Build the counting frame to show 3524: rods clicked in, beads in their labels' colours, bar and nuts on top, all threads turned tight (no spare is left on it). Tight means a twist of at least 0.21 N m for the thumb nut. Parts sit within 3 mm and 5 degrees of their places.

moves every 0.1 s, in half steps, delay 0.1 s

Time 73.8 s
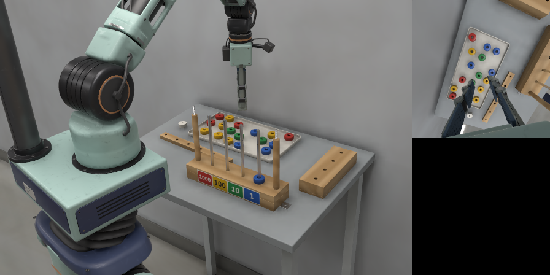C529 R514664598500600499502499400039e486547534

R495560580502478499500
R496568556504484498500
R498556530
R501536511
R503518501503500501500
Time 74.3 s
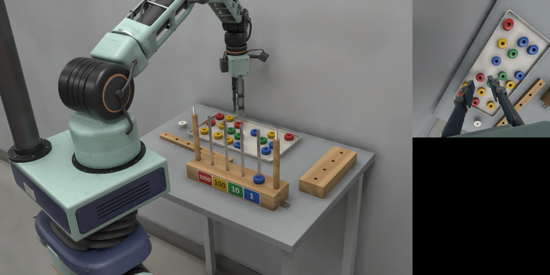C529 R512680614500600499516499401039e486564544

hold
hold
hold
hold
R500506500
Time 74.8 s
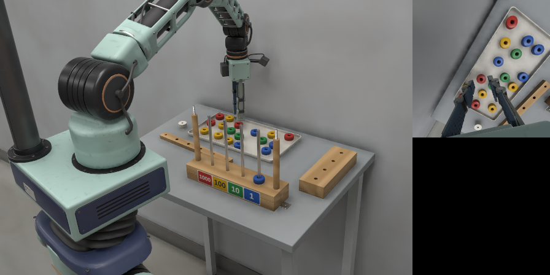C529 R512681613500600500516500401039e487565544

R498514501
R498526501
R498534501
R498530501
R498520501
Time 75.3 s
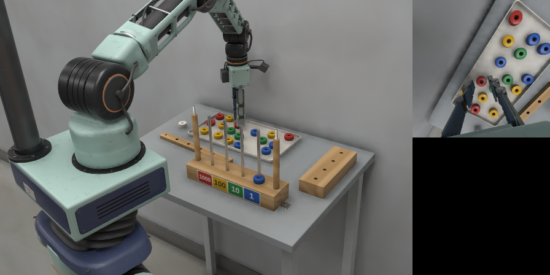C529 R512688614500600500516500401039e487569545

R500510500
hold
hold
R500500500500500500483
hold
hold
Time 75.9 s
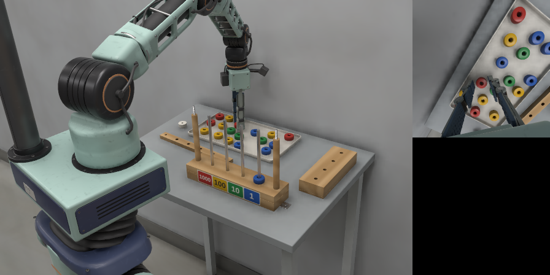C529 R512689614500600500516500401034e487570545

hold
hold
R500500500500500500492
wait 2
R500488500500502500500
R499472498500506500500
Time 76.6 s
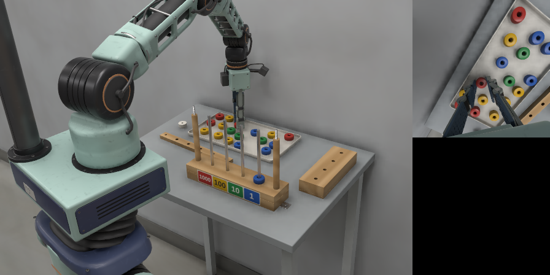C529 R512688614500600500516500401029e487569545

R497450490499512498500
R492436477499518498500
R486432453500522500500
R480438429498526501500
R476444418498526501500e487410446
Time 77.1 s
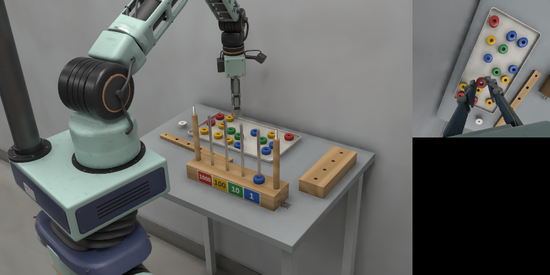C529 R509672604501600501498501400029e483550538

R475446416498526501500
R475448416498526501500
R475448416496526502500
R475448416496526502500
R477448415498526501500
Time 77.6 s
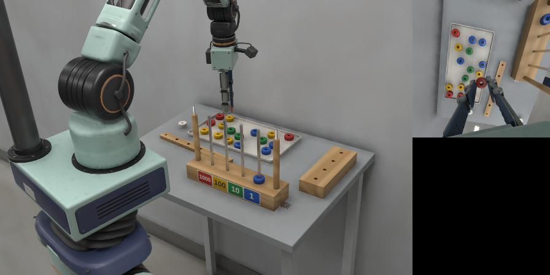C529 R502658581501600501474501404029e476528522

R474446414498526501500
R475446416498526501500
R478448417496524502500
R475448416496524502500
R476450418498524501500
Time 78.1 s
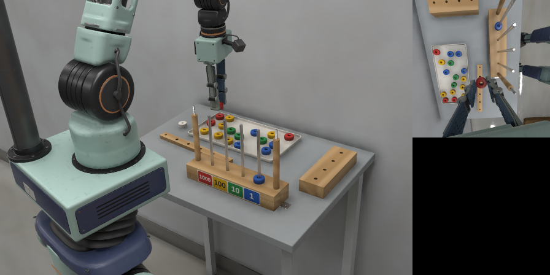C529 R495643558501600501451501413029e463513502

R477454424498524501500
R482468437496520502500
R487484455496516502500
R494504476
R499516489
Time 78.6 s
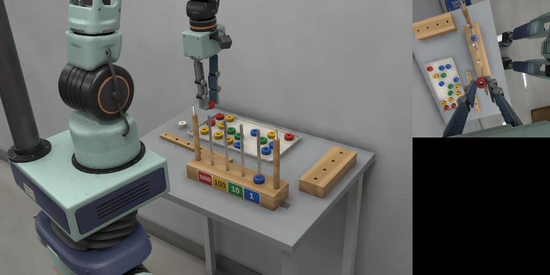C529 R491637543500600500438500422029e454507490

R501514497
hold
hold
hold
hold
R500508500
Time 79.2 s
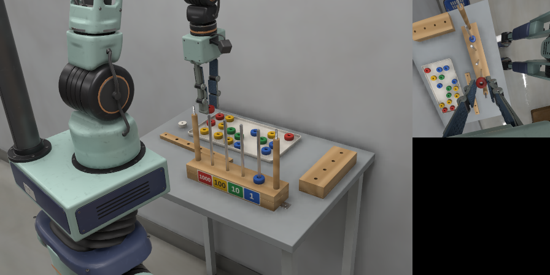C529 R491639543500600500438500422029e455508491

R497518499
R500526500
R500534500
R500552500
R500570500502500499500
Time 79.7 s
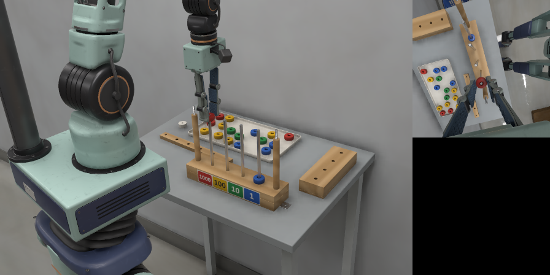C529 R491647542500600499438499422029e460510496

R500586500
R500594500
R500592500
R500580500
R500556500
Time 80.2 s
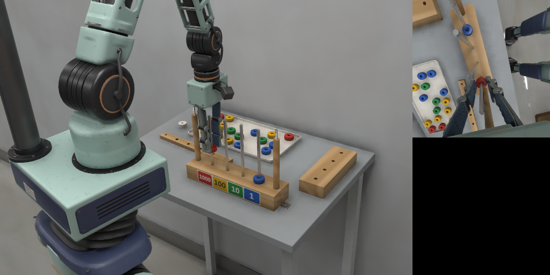C529 R491672542500600499438500422029e472521514

R502532499
R500514500
R500504500
hold
hold
R500500500500500500510
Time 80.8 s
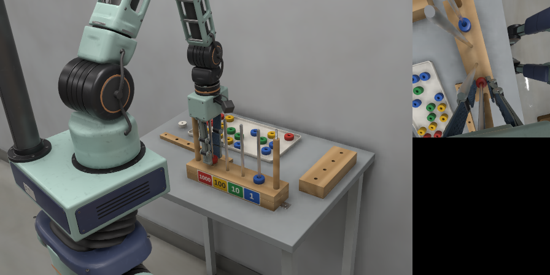C529 R491676542501600500438500422029e474524517

hold
hold
hold
hold
hold
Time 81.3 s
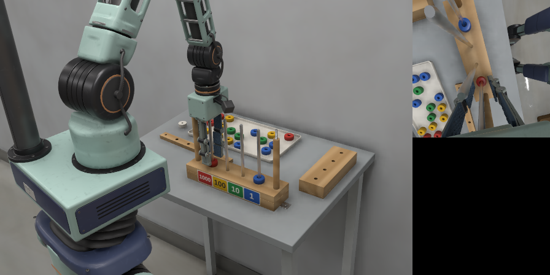C529 R491676542501600500438500422039e474524517

R500486500
R500470500
R500444500e483466455
R500422500e470456436
R500404500
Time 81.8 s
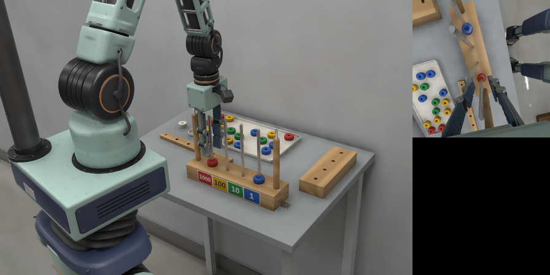C529 R491664543501600500438501422039e469517508

R497396499
R500396500
R502402504
R508424519499496503500
R515452540498492501500
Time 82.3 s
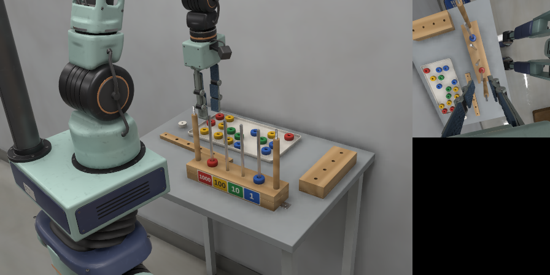C529 R491638544501600501439501421039e456508491

R526490565498486501500
R533524582498480501500
R535550586500478500500
R532562580501478502500
R529568580503478501500
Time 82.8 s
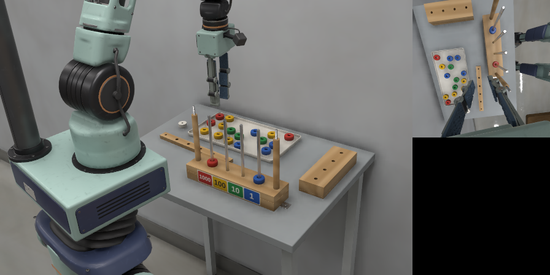C529 R500645564499600499453499411039e468517508

R531568579502478499500
R531568579502478499500
R531568579504478498500
R531570579504478498500
R529572575504478498500
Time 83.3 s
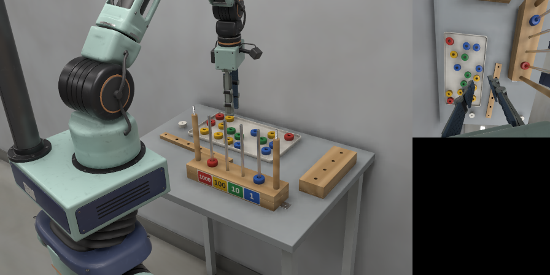C529 R508664586499600499473499404039e481535527

R525576559502484499500
R516574539502490499500e528566535
R509558520504494498500
R504538507
R501516502
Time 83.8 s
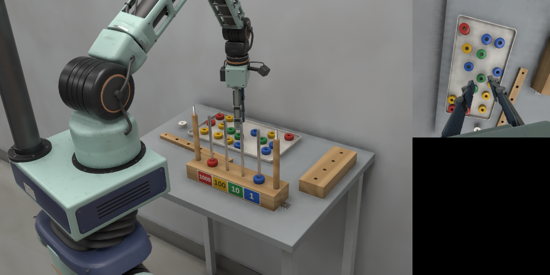C529 R512680595500600499482499402039e487551536

hold
R500500500
hold
hold
hold
R500506500
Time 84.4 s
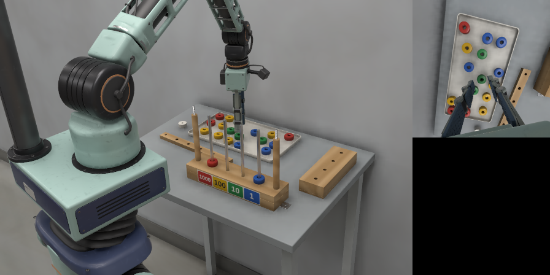C529 R512681595500600500482500402039e487551536

R500516500
R500528500
R502534499
R502528499
R503518501
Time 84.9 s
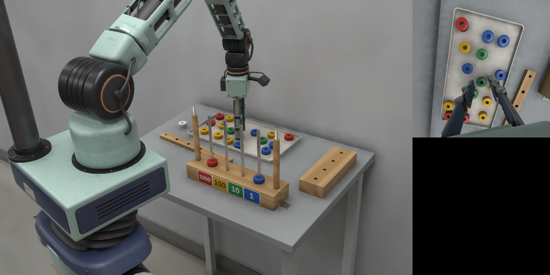C529 R512688595500600500482500402039e488555538

R500510500
hold
hold
R500498500500500500483
hold
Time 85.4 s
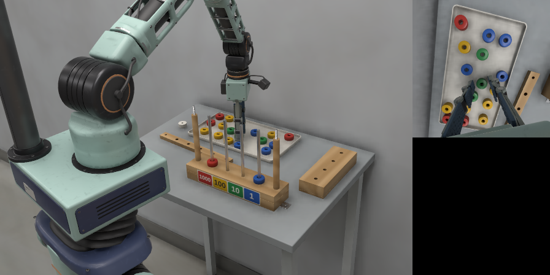C529 R512689595500600500482500402038e488556539

R500500500
hold
hold
R500500500500500500494
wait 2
R500488500500502500500
R501470497500504500500
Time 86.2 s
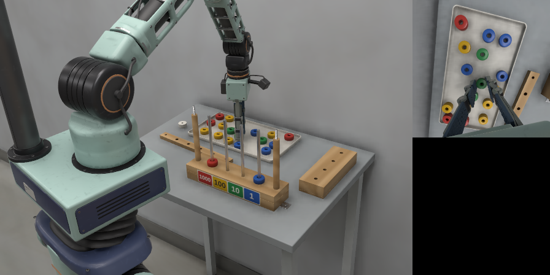C529 R512688595500600500481500402028e488555538

R501446488500508500500
R501428472498512501500
R499422448498514501500
R500426428498516501500
R498430417498516501500
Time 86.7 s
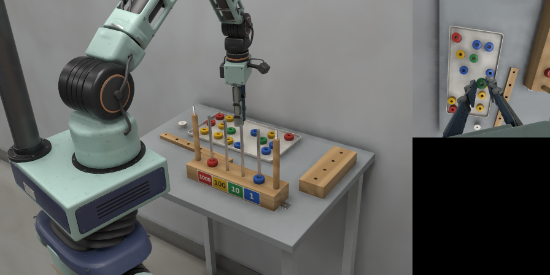C529 R512670584501600500470501405028e484538528

R498430417498516501500
R499432414498516501500
R499432414498516501500
R499432414498516501500
R499432414496516502500
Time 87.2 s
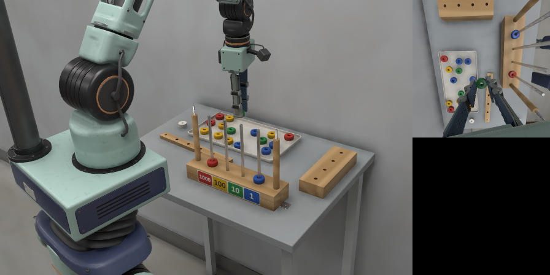C529 R512651561501600501456501410028e475520508

R500432416496516502500
R499436414499518503500
R498446408498518501500
R498460403498516501500
R500484416498514501500
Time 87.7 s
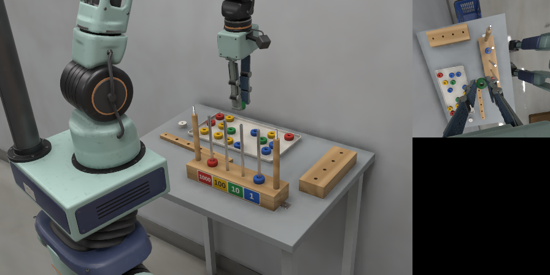C529 R511635536500600501442501419028e462509490

R500504432498512501500
R501520461
R501524486
R501518497
hold
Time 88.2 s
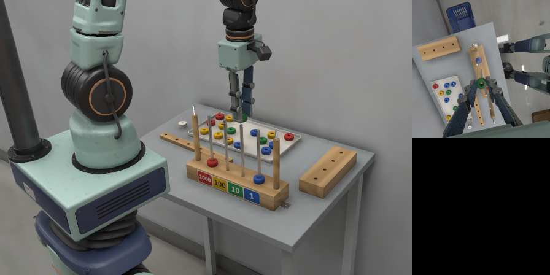C529 R511639527500600500438500422028e461508487

hold
hold
hold
R498508501
R497516499
R499526498
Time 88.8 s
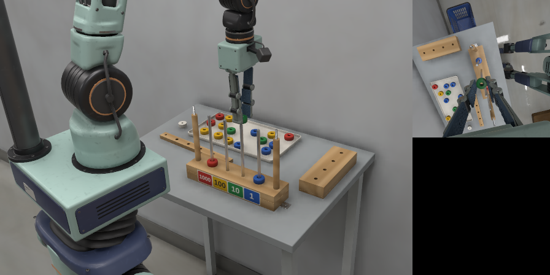C529 R511640527500600500438500422028e462509488

R500536500
R501552502
R500572500e554524528
R500588500
R502594499
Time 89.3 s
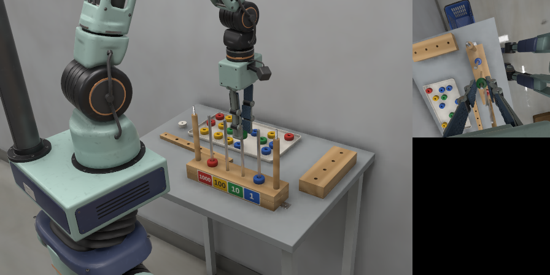C529 R511655526500600500438499422028e474514495

R500590500
R499578498
R499554498
R500532500
R500514500
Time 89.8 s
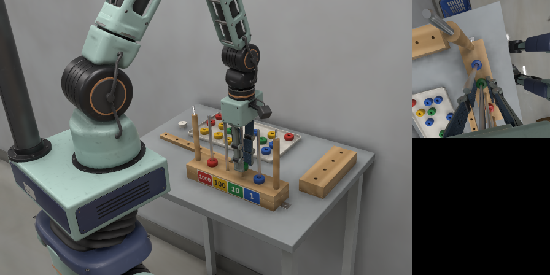C529 R511675526500600500438500422028e486524505

R500504500
hold
hold
R500500500500500500512
hold
hold
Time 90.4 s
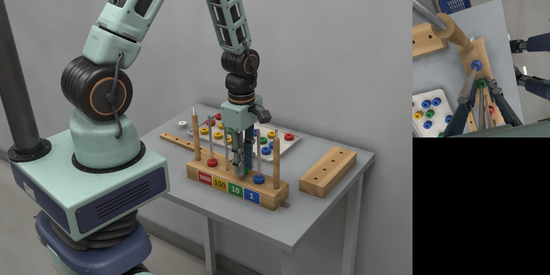C529 R511676526500600500438500422029e486524506

hold
hold
hold
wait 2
R500488500
R500472500
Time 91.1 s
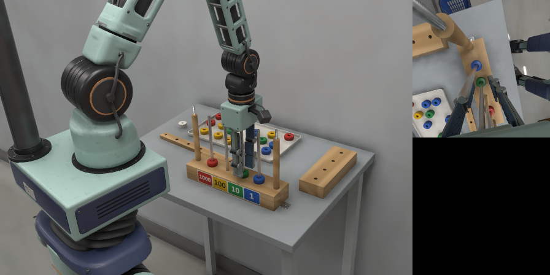C529 R511676526500600500438500422040e486524505

R500446500
R500422500
R500406500
R500400500
R501396502
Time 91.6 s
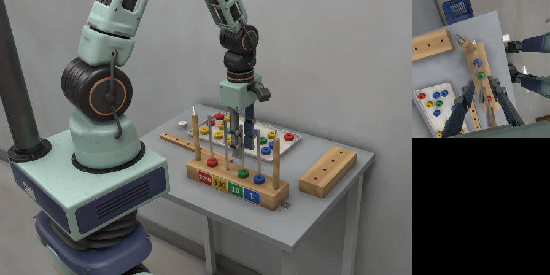C529 R511657526501600500438501422040e471512494

R500402504
R494422523
R489448547
R485478574
R481502592
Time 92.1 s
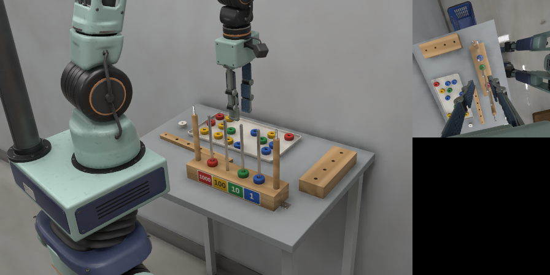C529 R510636533501600500438501422040e461508490

R477518601
R477528601e537526555
R477538596e537532560
R480542593
R478544594
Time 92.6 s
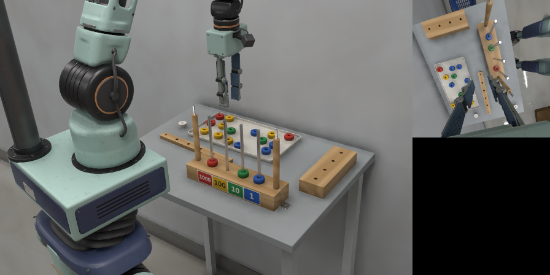C529 R504643560500600499438499422040e470516506

R480546593
R480546593
R480546593
R480546593
R479546596
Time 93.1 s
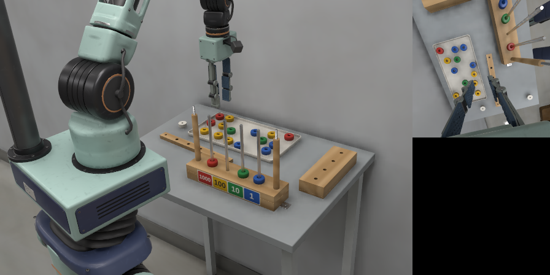C529 R498655586500600499438499422040e473530526

R481546595
R480546593
R481546592
R482548589
R486558571
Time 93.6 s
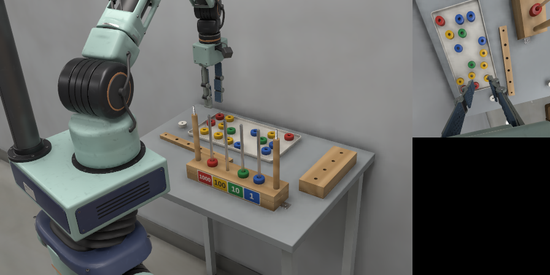C529 R492668611500600499438499422040e471550544

R490564549503500501500
R495554525
R500536509
R503516501
hold
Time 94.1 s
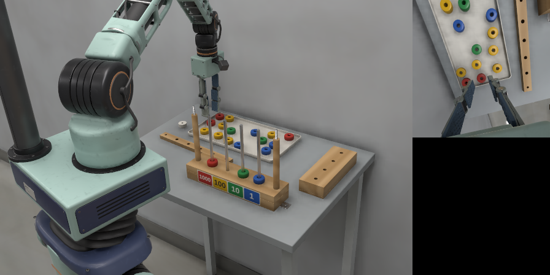C529 R490681621499600500438499422040e471562551

hold
hold
hold
R500506500
R500514500
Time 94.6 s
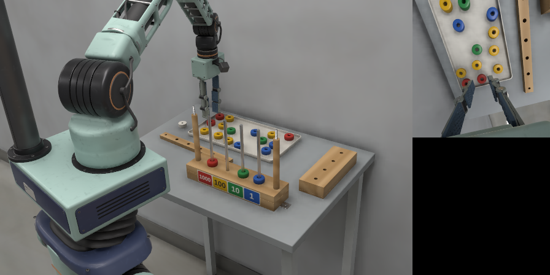C529 R490681620499600500438500422040e471562551

R498526501e507518505
R498534501
R500530500
R500520500
hold
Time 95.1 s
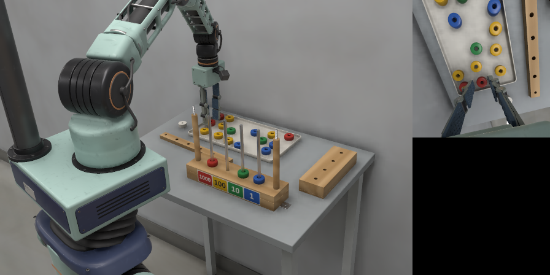C529 R490689621499600500438500422040e472567552

R500502500
hold
R500500500500500500482
hold
hold
hold
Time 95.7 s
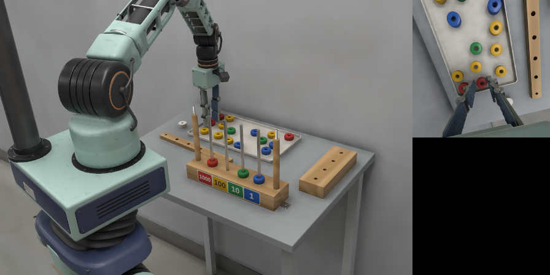C529 R490689621499600500438500422029e472567552

hold
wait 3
R500488500
R499472498
R501448488
R500432475
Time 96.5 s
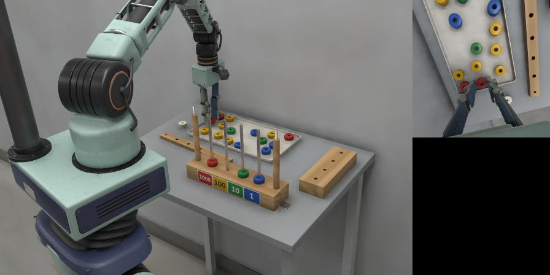C529 R490685620500600500438500422029e472562550

R500426450
R500432428
R502434415
R503436412
R501440413
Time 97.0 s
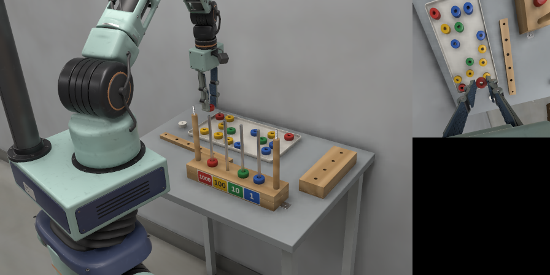C529 R490666603500600501438501422029e471538535

R502440415
R502440415e491436428
R501438413e487440425
R501438413e480444425
R501440413e474450423
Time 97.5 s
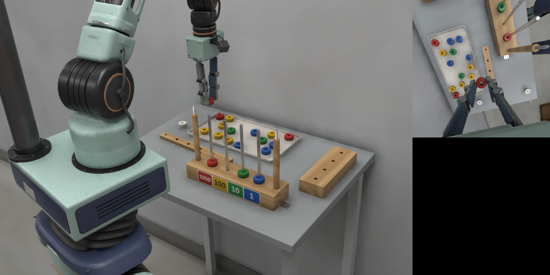C529 R490649579500600501438501422029e467519515

R503442412497500499500e472454422
R504446410e466458420
R502458406
R501472404
R502490415
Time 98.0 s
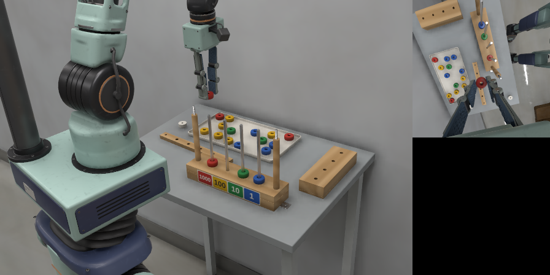C529 R491635555500600501438501422029e456508493

R501508434
R501520463
R501524486
R501516497
hold
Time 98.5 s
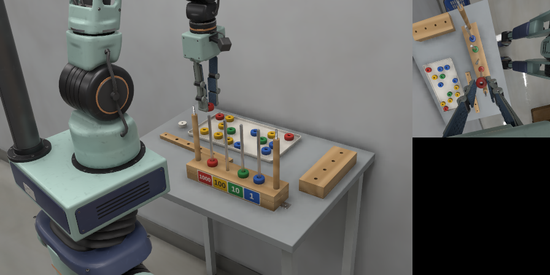C529 R491638542500600500438500422029e455507490

hold
hold
hold
R501510502
R500518500
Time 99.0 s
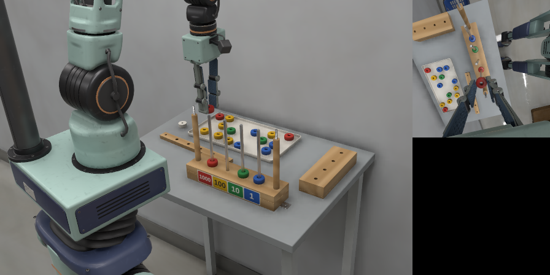C529 R491639543500600500438500422029e456508491

R500526500
R500532500
R500548500
R500568500
R500586500
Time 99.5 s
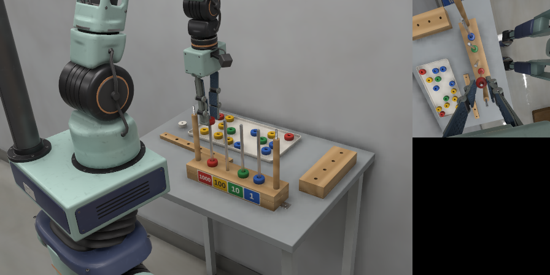C529 R491651543500600500438500422029e463511498

R502594499
R500588500
R500576500
R500552500
R500532500
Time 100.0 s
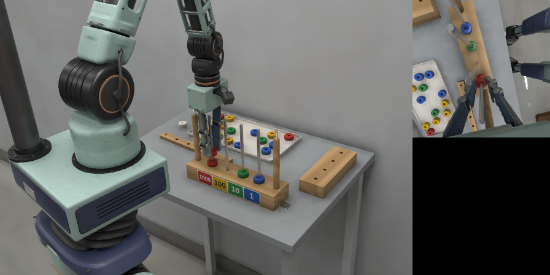C529 R491673543500600500438500422029e474522514

R499514498
hold
hold
R500500500
R500500500498500501510
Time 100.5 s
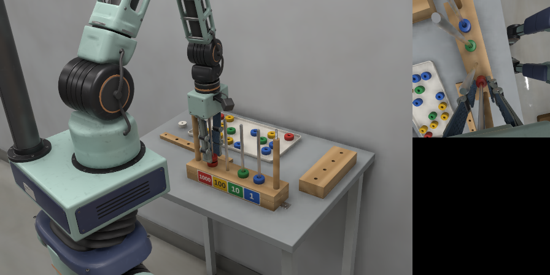C529 R491675542500600500438500422029e474523515

hold
R500500500500500500500
hold
hold
hold
R500488500
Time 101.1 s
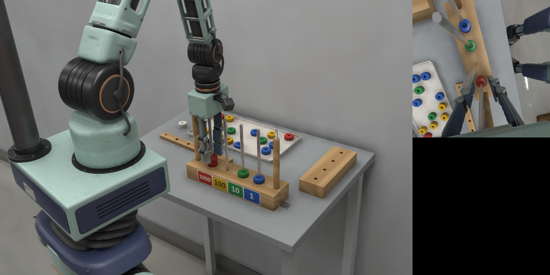C529 R491675542500600500438500422039e474523515

R500470500
R500444500
R500422500
R500404500
R500398500
